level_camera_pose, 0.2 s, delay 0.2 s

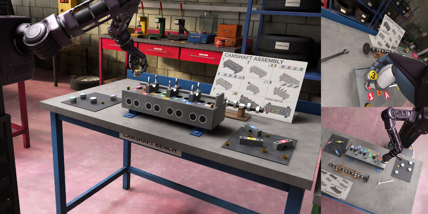R -89 266 1346, -1 100 5, 97 0 23, 24, tips 13 19 104, 20 55 105, 6 57 105, -9 36 47, -18 35 43. Base. Camera 445, 2 31 95, 100 -5 0
R478567587499600505597500523024t500500500i500500500m500500500r500500500l500500500 B500500500

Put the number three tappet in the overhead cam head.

R491557576497600504582500557010t503525492i498487495m500489496
